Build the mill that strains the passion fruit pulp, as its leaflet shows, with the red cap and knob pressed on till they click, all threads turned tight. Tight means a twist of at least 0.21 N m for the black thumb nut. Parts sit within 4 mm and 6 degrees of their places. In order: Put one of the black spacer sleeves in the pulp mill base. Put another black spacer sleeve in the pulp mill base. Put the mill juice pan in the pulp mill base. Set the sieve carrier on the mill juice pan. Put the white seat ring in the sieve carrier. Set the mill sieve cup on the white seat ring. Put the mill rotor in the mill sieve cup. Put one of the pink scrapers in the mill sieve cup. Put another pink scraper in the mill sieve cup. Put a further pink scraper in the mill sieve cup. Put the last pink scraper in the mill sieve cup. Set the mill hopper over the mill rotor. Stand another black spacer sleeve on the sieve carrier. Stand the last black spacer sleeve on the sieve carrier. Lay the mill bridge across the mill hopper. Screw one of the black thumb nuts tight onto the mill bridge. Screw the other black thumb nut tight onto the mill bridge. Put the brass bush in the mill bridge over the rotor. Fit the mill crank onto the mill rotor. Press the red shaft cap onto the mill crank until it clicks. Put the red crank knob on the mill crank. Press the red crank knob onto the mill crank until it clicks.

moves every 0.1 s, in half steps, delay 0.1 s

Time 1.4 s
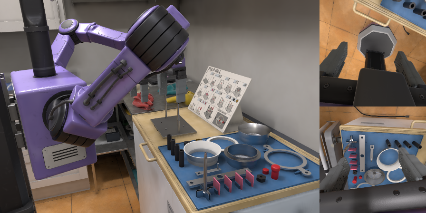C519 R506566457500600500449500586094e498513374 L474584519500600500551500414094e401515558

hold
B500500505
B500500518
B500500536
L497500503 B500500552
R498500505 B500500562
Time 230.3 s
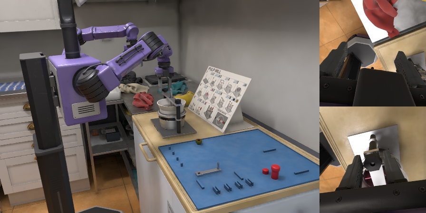C519 R503602610499600500595500532041e489531529 L455576672500600500595500469094e372526660

R500500500502362499500e502502499
R500500500500362500500
R500498500500362500500
R500498500500362500500
R499500498500370500500
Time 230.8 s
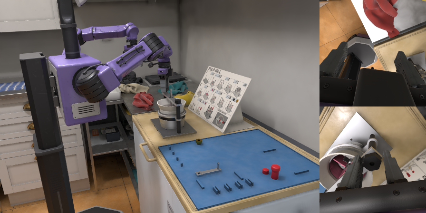C519 R503602611499600500524500597041e489532529 L455576672500600500595500469094e372526660

R499500498500406500500
hold
R500500500500482500500
hold
hold
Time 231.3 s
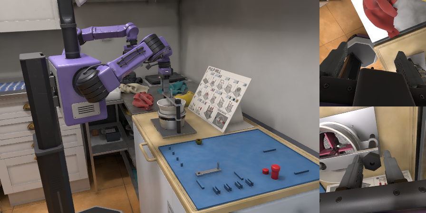C519 R503602610499600500473500596041e490533528 L455576672500600500595500469094e372526660

hold
R500500500500504500460
R500500500500514500500
R500500500500552500500
R499500503500592500500
R499500503500622500500e494490500
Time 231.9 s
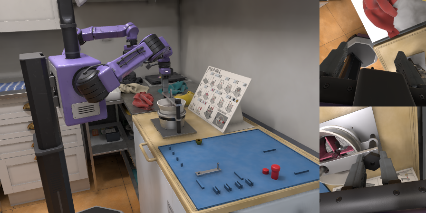C519 R503602610499600500489500599029e490533529 L455576672500600500595500469094e372526660

R499500503500634500500
R499500503500638500500
R499500503500638500500
R499500503500638500500
R499500503500640500500
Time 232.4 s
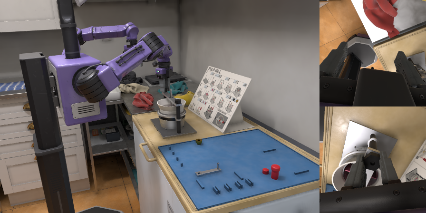C519 R503602610499600500581500559029e489531529 L455576672500600500595500469094e372526660

R499500503500640500500
R499500503500640500500e491490503
R501500502500638500500
R501500502500638500500
R501500502500640500500
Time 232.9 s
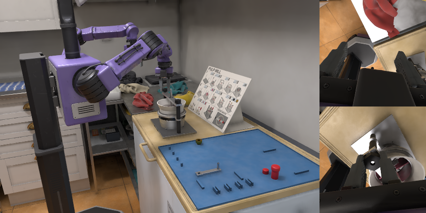C519 R503602610500600500596500473029e488530529 L455576672500600500595500469094e372526660

R501500502500640500500e487490506
R501500502500640500500
R501500502500638500500
R501500502501638502500
R501500502501638502500
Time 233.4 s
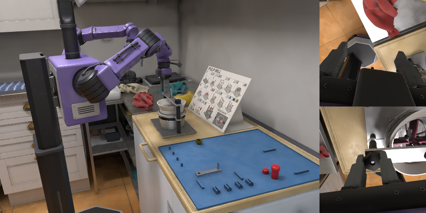C519 R503602610500600500529500404029e486528530 L455576672500600500595500469094e372527660

R501500502501640502500e486488507
R501500502501638502500
R501500502501638502500
R501500502500638500500
R501500502500638500500
